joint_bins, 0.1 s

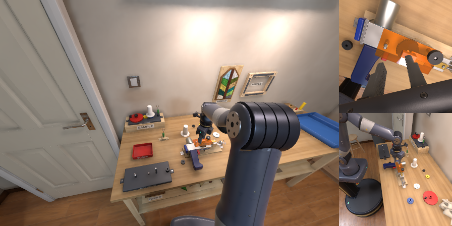R joints -4 31 82 0 67 126, 518 36 957, -1 1 -100, 85 -53 -1, 35. Torso joints 460. Base. Camera 28 166 1501, 80 12 -59, 14 -99 0

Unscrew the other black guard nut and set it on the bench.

135 134 118 129 131 156 81 128 128 128 128
